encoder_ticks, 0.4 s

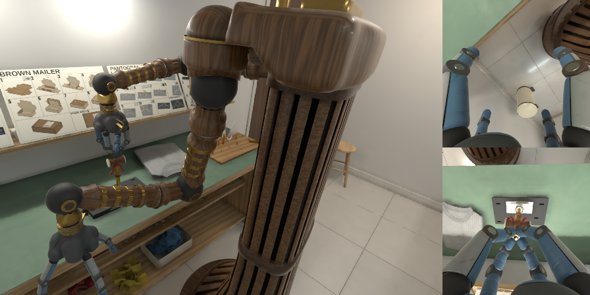R joints -4 85 -96 87 83 -88 56, 570 224 271, 4 -8 -100, 81 58 -1, 10, tips 0 -15 179, 14 0 178, 0 15 179, -15 0 178. L joints -46 21 114 124 -21 -113 12, 305 550 67, 0 0 -100, 0 -100 0, 195, tips 0 110 179, 110 0 179, 0 -110 179, -110 0 179. Torso joints 470. Base. Camera -283 774 791, 47 -76 -45, -82 -56 10
2001,3013,955,3033,2988,1046,2683,10,0,-15,179,14,0,178,0,15,179,-15,0,178,1525,2285,3347,3454,1814,761,2183,195,0,110,179,110,0,179,0,-110,179,-110,0,179,470,0,0,2048

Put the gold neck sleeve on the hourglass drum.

1999,2995,946,3026,2969,1058,2681,0,-1,-2,171,-1,-2,169,0,-4,168,2,0,168,1525,2285,3347,3454,1814,761,2183,195,0,110,179,110,0,179,0,-110,179,-110,0,179,470,0,0,2048
